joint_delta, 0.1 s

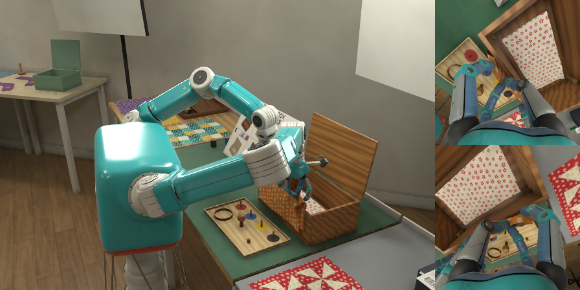R joints 114 61 -96 100 -71 76 37, 497 -203 154, 12 2 -99, -93 -35 -12, 0, tips 0 -3 121, 37 0 123, 0 10 120, -76 0 122. L joints 130 18 -106 72 -51 71 88, 470 -52 155, 11 2 -99, 93 35 11, 0, tips 0 -2 121, 37 0 123, 0 -15 121, -75 0 122. Torso joints 330. Base. Camera -37 -1225 825, 24 88 -40, 96 -28 -3

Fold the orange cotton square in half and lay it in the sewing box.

R467466492454453454489500t500509494i501500500m500486492r500500500 L467476473455462472481500t500491493i501500500m500514493r500500500 B500500500
